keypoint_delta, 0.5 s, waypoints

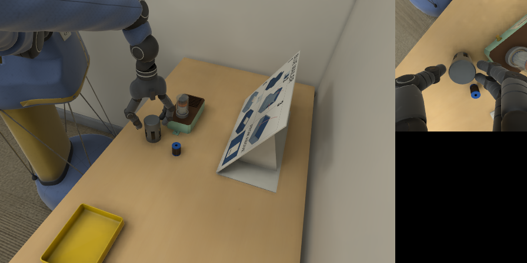R -129 605 674, -1 100 0, 91 1 41, 63, tips 0 -43 176, 15 42 178, -15 42 178. Base. Camera 686, 3 69 72, 100 -5 0

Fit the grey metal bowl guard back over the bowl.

R498509499528501513476500490t500511499i500491500m500491500 B500500500
